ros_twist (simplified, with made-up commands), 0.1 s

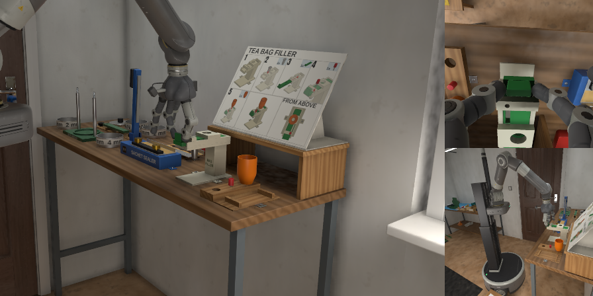R 554 -255 159, 7 -1 -100, 42 91 2, 35, tips 0 -30 175, 30 97 175, 0 28 178, -30 97 175. Base. Camera -706 -984 474, 88 41 -24, 43 -90 3

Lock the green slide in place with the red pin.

twist: {linear: {x: 0.000, y: -0.006, z: 0.090}, angular: {x: 0.00, y: 0.00, z: 0.00}}
gripper: {position: 0.036}
thumb: {thumb_x: 0.000, thumb_y: 0.000, thumb_z: 0.000}
index: {index_x: 0.000, index_y: 0.026, index_z: -0.018}
middle: {middle_x: 0.000, middle_y: 0.000, middle_z: 0.000}
ring: {ring_x: 0.000, ring_y: 0.026, ring_z: -0.018}
cmd_vel: {linear: {x: 0.000, y: 0.000}, angular: {z: 0.00}}
